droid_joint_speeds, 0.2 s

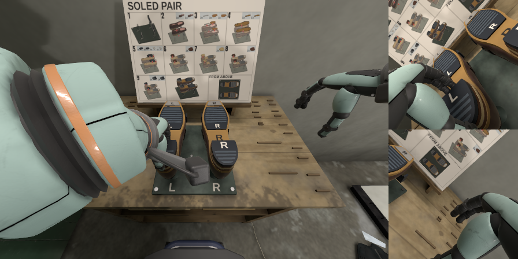R joints 89 95 -29 136 130 -113 104, 429 -242 232, 0 0 -100, 100 0 0, 68, tips 12 -1 105, 18 80 106, 3 79 106. L joints 135 58 -76 141 126 -112 151, 377 65 180, -1 1 -100, -100 -3 1, 57, tips 13 -6 105, 18 -75 105, 4 -75 105. Torso joints 122. Base. Head 0 33. Camera 236 -1 419, 64 0 -76, 0 -100 0

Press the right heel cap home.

[0.00, 0.00, 0.00, 0.00, 0.00, 0.00, 0.00, 0.16, 0.000, 0.000, 0.000, 0.000, 0.000, 0.000, 0.000, 0.000, 0.000, 0.00, 0.00, 0.00, 0.00, 0.00, 0.00, 0.00, 0.23, 0.000, 0.011, 0.000, 0.000, -0.009, -0.001, 0.000, -0.016, 0.000, 0.000, 0.000, 0.000, 0.00, 0.00, 0.00]
